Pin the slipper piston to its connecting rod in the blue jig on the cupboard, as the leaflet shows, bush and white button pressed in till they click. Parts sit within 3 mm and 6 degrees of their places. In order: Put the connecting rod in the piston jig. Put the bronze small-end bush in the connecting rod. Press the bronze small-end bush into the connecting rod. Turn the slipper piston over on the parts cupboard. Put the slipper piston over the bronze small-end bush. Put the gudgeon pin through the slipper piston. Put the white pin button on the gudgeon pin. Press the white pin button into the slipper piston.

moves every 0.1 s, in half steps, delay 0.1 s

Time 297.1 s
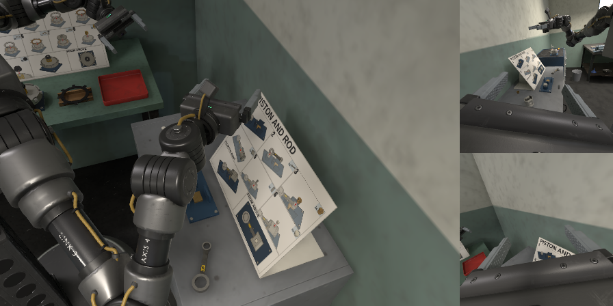C548 R509621405540509591592489461110e472656297 L431652499563507422426535443110e323658545

hold
B500500496
B500500487
B500500474
R501500496 B500500461
L504498495 B500500450
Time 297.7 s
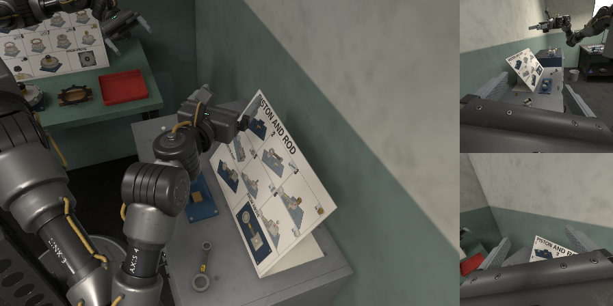C548 R509621397544509589589489457110e468656292 L436652496558507419423535447110e328658546

R500500494 B500500441
B500500433
B500500427
B500500425
B500500424
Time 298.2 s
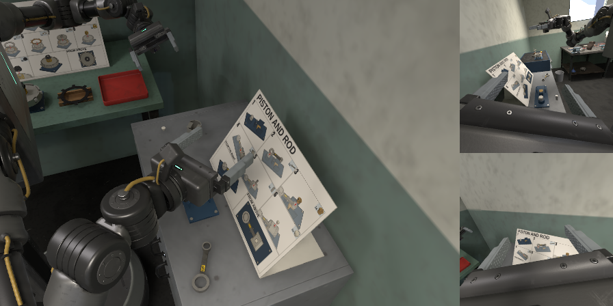C548 R504621359564509576576489436110e441656269 L458652472537507407412535468110e363658547

B500500425
B500500431
B500500437
B500500445
B500500455
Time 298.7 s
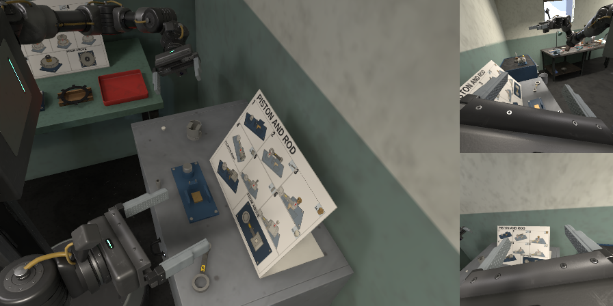C548 R489621321582509557557489419110e404656250 L474652442512507401407535492110e403658539

R501500503 B500500467
B500500480
L499502504 B500500492
R501498504
L499500504
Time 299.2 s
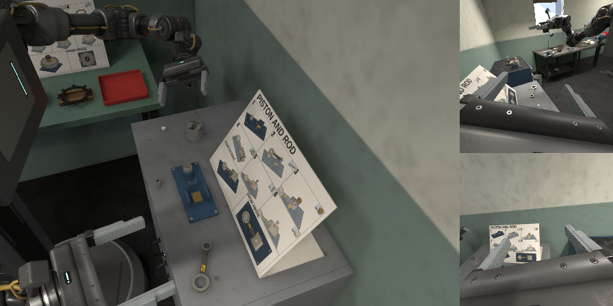C548 R482621309587509549550489414110e388656245 L477652432503507400406535500110e418658533

R501500503
hold
hold
hold
hold
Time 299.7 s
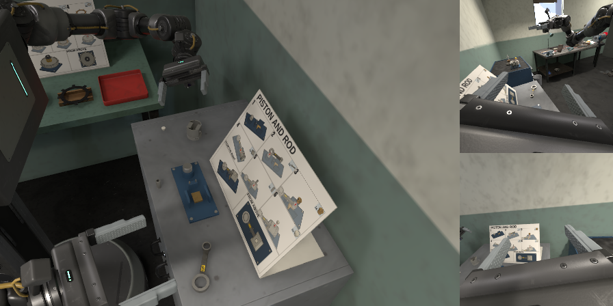C548 R483621310587509549550489414110e388656245 L477652432503507400406535500110e418658533

R511512506492502504500
R523528512482502509488
R542542514475502513500
R550548514472502514500
R535534507480502510500e521432488
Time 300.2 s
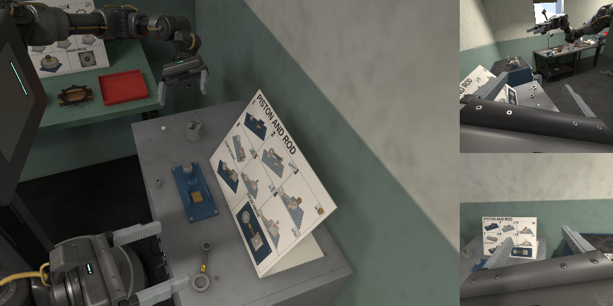C548 R488627312586520546550482415098e391647243 L477652432503507400406535500110e418658533

R512514502e518490502
Re522530511
Re525538514
Re527538515
Re530538518
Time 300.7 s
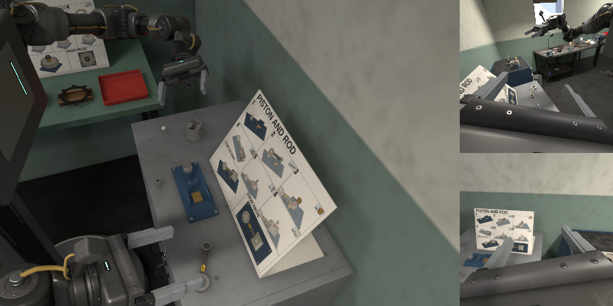C548 R491630312586526544550478416098e396644243 L477652432503507400406535500110e418657533

R501500503500502500460e534538519
R514514509492502506460e541508511
R532536519479500512460e556470508
R542552526470500515460e568454510
R538558533467500517460
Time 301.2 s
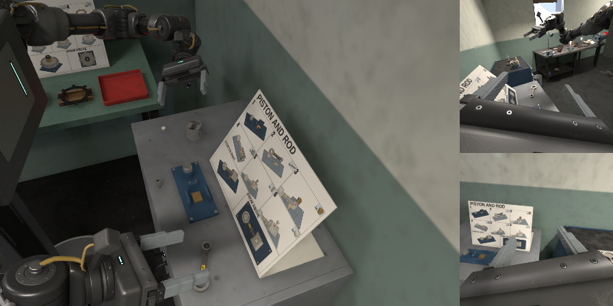C548 R496635315585534541551473418075e406648247 L477652432503507400406535500110e418658533

R529560539469498519472e592472534
R521560545468498521500e596468540
R516562547465496522500e595456544
R507560549466496520500e579430536
R499562548468494521500e565412534
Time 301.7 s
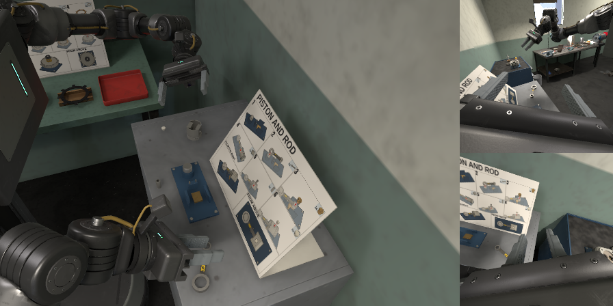C548 R502650326576558530558460429040e428639255 L477652432503507400406535500110e418658533

R490564545469494524500e562408537
R482568542469494526500e564412550 Le500500500
R479568537469492526500e562418560
R481568534469492526500e561432566
R482568530470490526500e558448574
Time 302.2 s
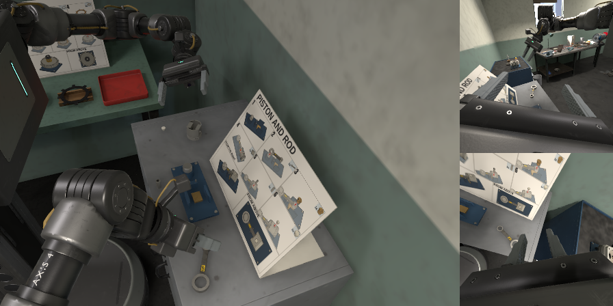C548 R499667337562577515570455445040e445617267 L477652432503507400406535500110e418658533

R482570528470490528500e557462576
R486570523472488529500e550466577
R493570523474488529500e546468578
R496570520474488529500e544474584
R498570518476488530500e540480583
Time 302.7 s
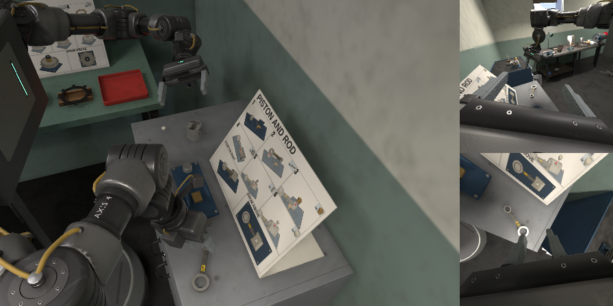C548 R496685343540592498585462463040e458607286 L477652432503507400406535500110e418658533

R499570516477486531500e537482588
R500570513477486531500e534492589
R499570510479486531500e532518582
R497570510481488532500e529532579
R494570504481488532500e525530584
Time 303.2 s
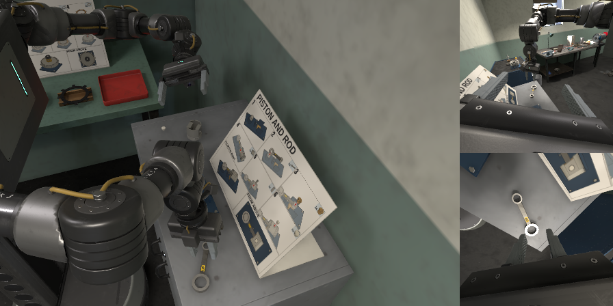C548 R496703347516597482596481480040e467605308 L477652432503507400406535500110e418658533

R495566503484488529500e520530580
R497550501488490523500
R496536501493492516500
R498520499495496509500
R499512497
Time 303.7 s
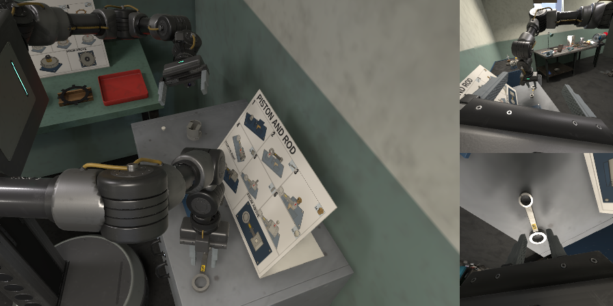C548 R495716347497596471599500490040e472613325 L477652432503507400406535500110e418658533

hold
R500502500
hold
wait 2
R498510499
R498518499
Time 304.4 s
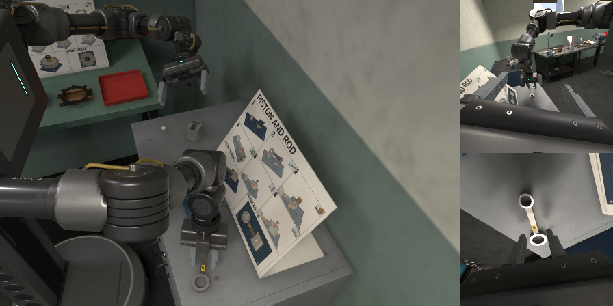C548 R495717347497596471599500490040e472615326 L477652432503507400406535500110e418658533

R498524499
R498522499500500500491
R498522499
R498518499
R498512499
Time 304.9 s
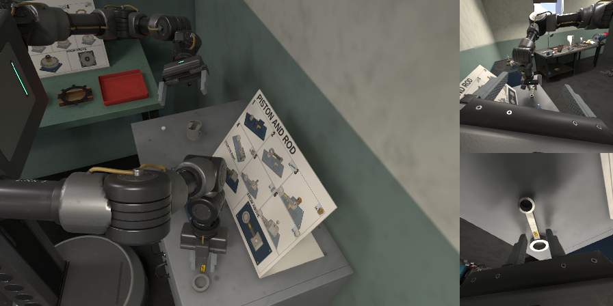C548 R495722347497596471599500490031e472618327 L477652432503507400406535500110e418658533

R500506500
R500502500
hold
R500500500500500500469
hold
hold
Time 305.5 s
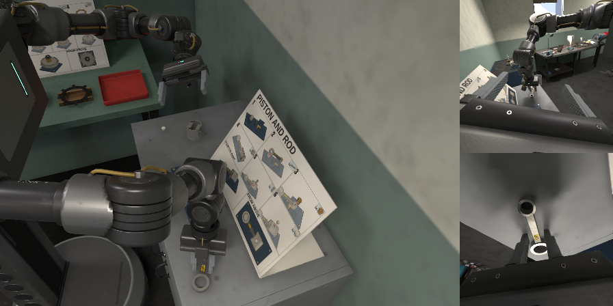C548 R494724347497596471599500490031e472620327 L477652432503507400406535500110e418658533

hold
hold
hold
R500498500
R500488500
R500478500
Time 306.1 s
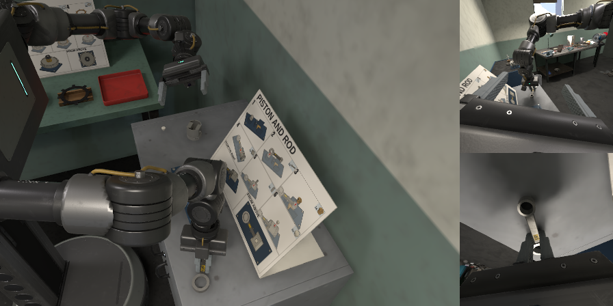C548 R495724347497596471599500490013e472620327 L477652432503507400406535500110e418658533

R498472499
R498470499
R498472499
R500478500
R500488500
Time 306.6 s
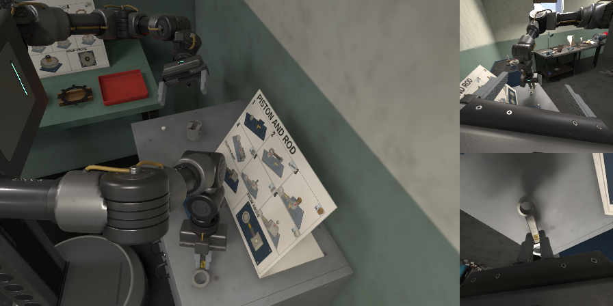C548 R494718347497596471599500490013e472615325 L477652432503507400406535500110e418658533

hold
hold
hold
R499490504501508496500 L512508508507498504500
R498480506504518495500 L526520517514496509460
R497470510504528493500 L544534527521492513460
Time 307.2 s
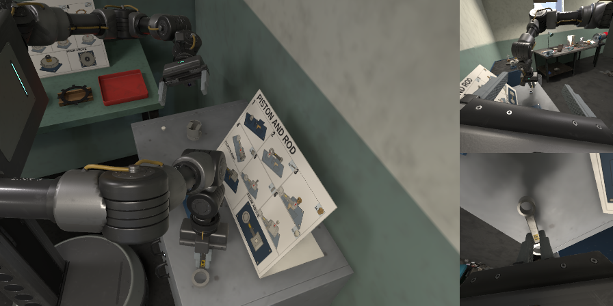C548 R494716347497596471599500488013e472614325 L478652433503508400406534500110e418657533

R498468512504532493500 L555544533526490517460
R496470520507536492500 L559550538530488518500
R494472525507536492500e497478497 L562556541532486519460
R495474530507538492500e498474508 L562560541534484519465
R494476532506538494500e498476508 L559560538534484519500
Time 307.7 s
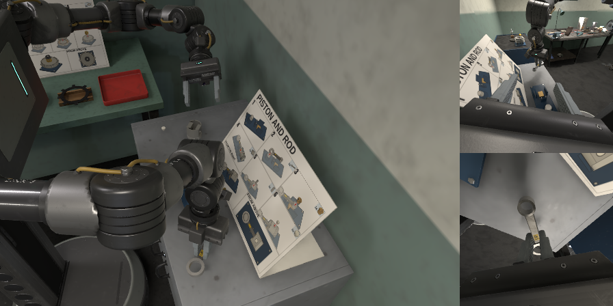C548 R494709351496597477592494460013e471610322 L491664441509531405402520497067e425648532

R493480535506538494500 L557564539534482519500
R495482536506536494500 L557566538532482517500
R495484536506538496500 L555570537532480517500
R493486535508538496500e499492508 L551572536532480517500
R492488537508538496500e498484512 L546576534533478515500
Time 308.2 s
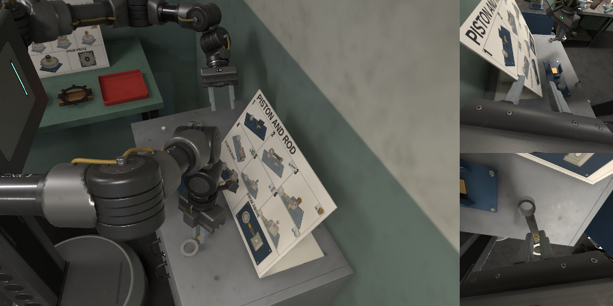C548 R492704360495599484573493432013e471607324 L506680451515557419401506486046e435640525

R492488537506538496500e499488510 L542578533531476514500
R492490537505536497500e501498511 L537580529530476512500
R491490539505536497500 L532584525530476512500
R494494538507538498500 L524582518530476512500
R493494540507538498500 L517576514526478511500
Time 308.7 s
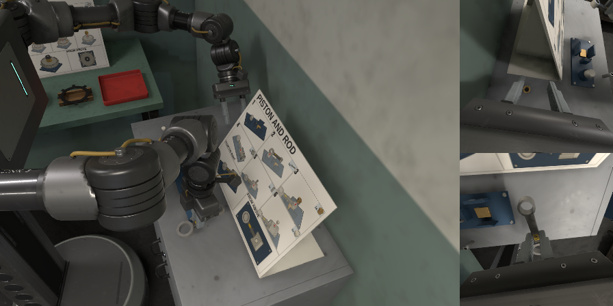C548 R490702369494599491547495412013e471605326 L516700459520578440405499468046e443639515

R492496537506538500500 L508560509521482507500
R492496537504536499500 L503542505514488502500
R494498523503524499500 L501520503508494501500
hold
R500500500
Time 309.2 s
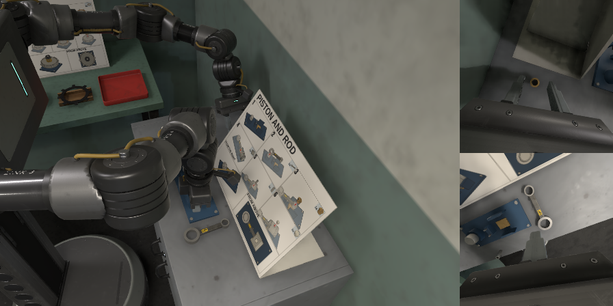C548 R489701378494600497518498402000e471608328 L519714462522587456411500455046e446642509

hold
R500500500500500500540
hold
hold
hold
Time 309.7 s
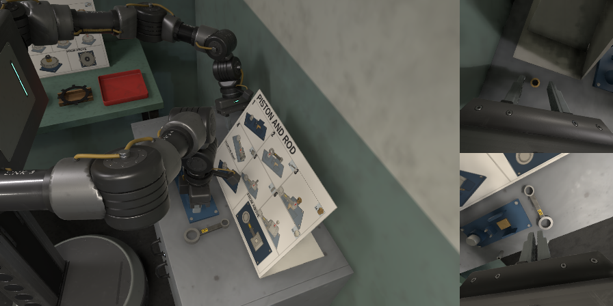C548 R489701379494600497518499402013e471608328 L519714462522587457411500455046e446642509

hold
hold
hold
hold
R506506494499494504500
R514516490497488510500
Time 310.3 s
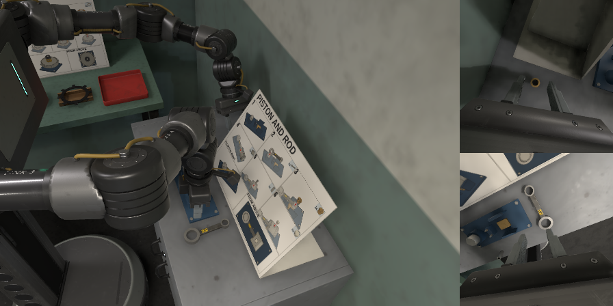C548 R489701379494600497518499402040e471608328 L519714462522587457411500455046e446642509

R520532485495482515500
R521544486494478519500
R519550487495478522500
R512550489496478520500
R506540494497482516500
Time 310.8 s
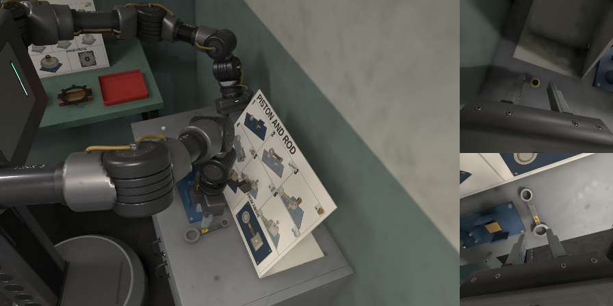C548 R493709375481598492533498405040e472614338 L519714462522587457411500455046e446642509

R501528496498486512500
R499516497
R499510497
R500506500
R500504500
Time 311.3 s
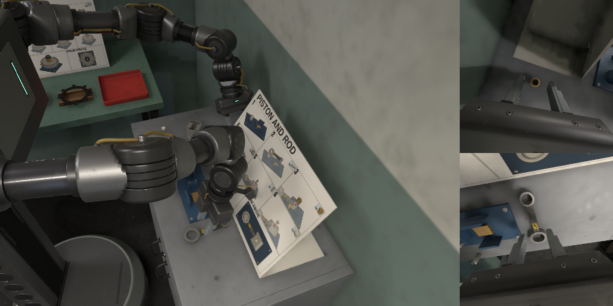C548 R494716374473596488542500409040e472620346 L519714462522587457411500455046e446642509

hold
hold
R500510500
R498520499
R498526499
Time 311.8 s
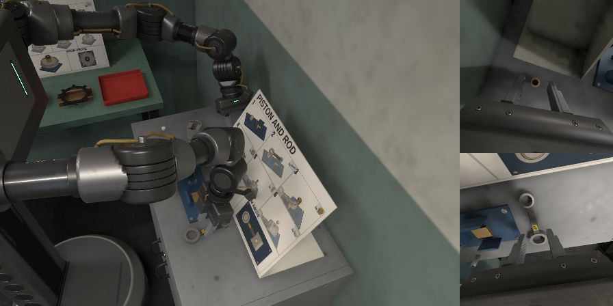C548 R494718375473596488542500409040e472621346 L519714462522587457411500455046e446642509

R500526500500500500490
R500524500
R497522501
R497514501
R500508500
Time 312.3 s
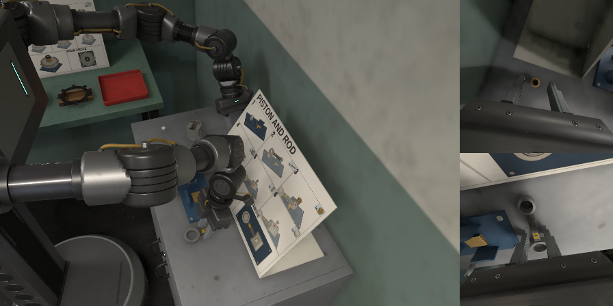C548 R493724375473596488542500409030e471625348 L519714462522587457411500455046e446642509

hold
hold
hold
R500498500500500500470
hold
hold
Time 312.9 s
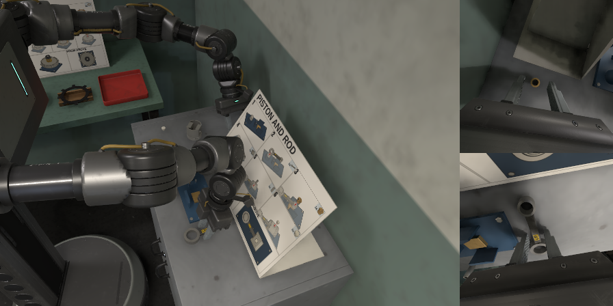C548 R494724375473596488542500409026e471626348 L519714462522587457411500455046e446642509

hold
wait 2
R500494500
R500486500
R500476500
R498470499
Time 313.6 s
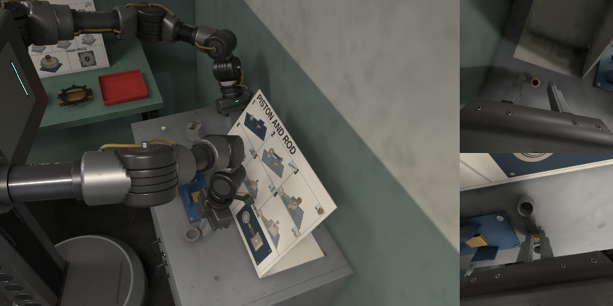C548 R494723375473596488542500409013e471625348 L519714462522587457411500455046e446642509

R498470499
R498474499
R500482500
hold
hold
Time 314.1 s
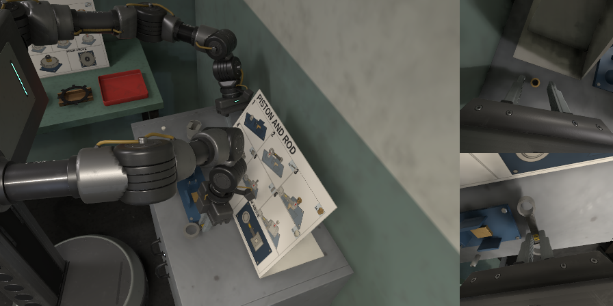C548 R494717375473596488542500409013e472621346 L519714462522587457411500455046e446642509

R500498500
hold
R500496500500502500500
R499490502499510497500
R499480504499518496500 L501502498
R496470511500528494500 L499504497
R495466515500534494500e499474479 L499504497
